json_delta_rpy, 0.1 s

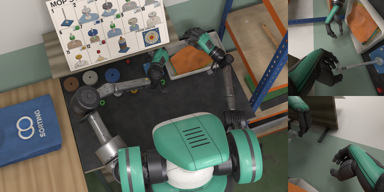R 710 -119 134, 62 71 -34, 27 21 94, 20, tips 15 29 124, 21 64 125, 4 65 125, -12 64 122, -28 67 109. L 619 54 181, 74 38 -55, -51 85 -11, 30, tips 16 -24 125, 21 -74 126, 4 -63 125, -12 -62 122, -28 -64 110. Base. Camera -278 143 1709, 41 -1 -91, -12 -99 -4

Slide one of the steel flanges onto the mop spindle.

{"left": {"grip": 0.15, "thumb": {"thumb_x": 0.0, "thumb_y": 1.9, "thumb_z": 1.0}, "index": {"index_x": 0.0, "index_y": -0.9, "index_z": 0.0}}}
